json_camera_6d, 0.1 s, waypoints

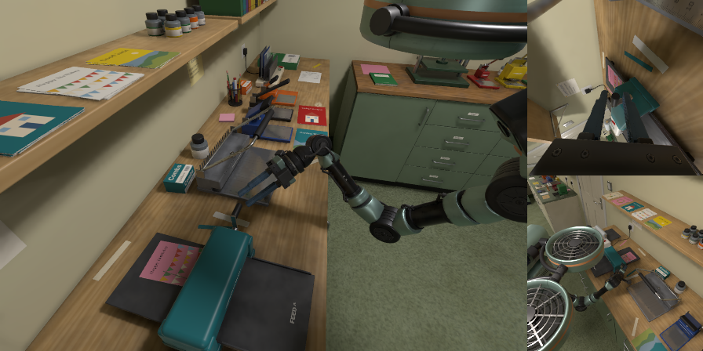R -47 60 665, -81 59 -1, 53 73 43, 28. Camera 616, 2 -75 -66
{"arm": {"position": [-0.047, 0.060, 0.665], "rotation": [-0.259, -0.345, 0.902, 0.531, 0.729, 0.432], "gripper": 0.028}}

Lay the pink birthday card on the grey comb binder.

{"arm": {"position": [-0.108, 0.104, 0.690], "rotation": [-0.427, -0.398, 0.812, 0.358, 0.750, 0.556], "gripper": 0.024}}
